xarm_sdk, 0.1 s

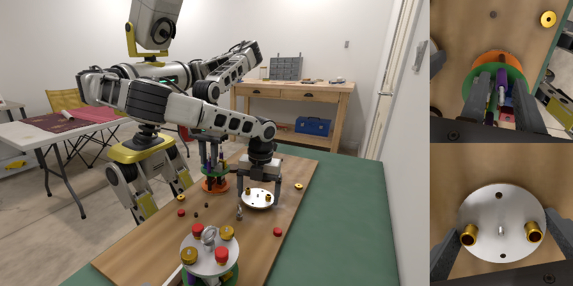R 496 -51 36, 0 0 -100, 98 19 0, 95. L 346 -86 128, 0 0 -100, -100 -4 0, 27. Base. Camera 704 -578 424, -52 77 -36, 83 55 -2
right.set_servo_cartesian([496.0, -51.4, 36.1, -180.0, -0.1, 100.7])
right.set_gripper_position(732)
left.set_servo_cartesian([346.2, -85.6, 127.9, -179.9, 0.0, -87.8])
left.set_gripper_position(207)
base.move(0.0, 0.0, 0.0)

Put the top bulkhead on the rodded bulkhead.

right.set_servo_cartesian([495.9, -51.4, 35.9, -180.0, 0.0, 100.7])
right.set_gripper_position(655)
left.set_servo_cartesian([346.6, -81.5, 137.9, -179.8, 0.0, -87.7])
